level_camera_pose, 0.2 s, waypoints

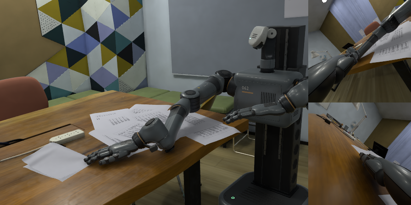R -187 544 959, -36 93 -9, -92 -37 -11, 28, tips 58 103 74, 33 142 96, 6 153 101, -22 144 97. L 321 418 960, -30 95 9, 92 32 -22, 28, tips 57 -103 74, 33 -142 97, 6 -153 101, -22 -144 96. Camera 1258, -2 29 96, 100 7 0
R453636490464593491408463489028t500500500i500500500m500500500r500500500 L580605490470595509592532478028t500500500i500500500m500500500r500500500

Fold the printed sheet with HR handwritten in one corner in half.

R455638489467594492406466490013m500490509r501494506 L580605490470595509592531478028t501500500
